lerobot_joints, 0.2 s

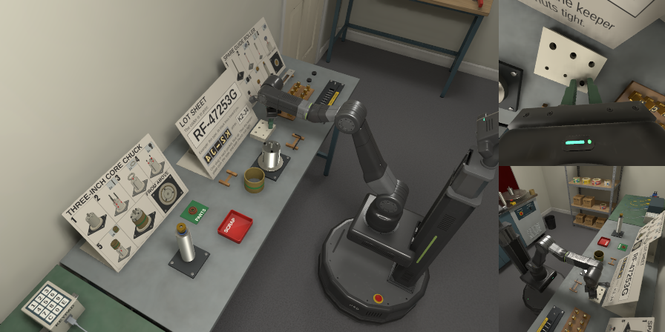R joints -3 43 44 0 93 -29, 683 -36 36, 0 0 -100, 53 -85 0, 20. Torso joints 185. Base. Camera 86 1146 1293, 33 -55 -76, -86 -52 0
{"j1.pos": -2.7, "j2.pos": 43.2, "j3.pos": 44.0, "j4.pos": -0.1, "j5.pos": 92.9, "j6.pos": -29.5, "grip.pos": 18, "t1.pos": 185.4, "forward.pos": 0.0, "left.pos": 0.0, "turn_left.pos": 0.0}

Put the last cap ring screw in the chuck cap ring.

{"j1.pos": -2.7, "j2.pos": 43.4, "j3.pos": 43.7, "j4.pos": -0.1, "j5.pos": 93.1, "j6.pos": -29.5, "grip.pos": 0, "t1.pos": 185.4, "forward.pos": 0.0, "left.pos": -0.1, "turn_left.pos": 0.0}
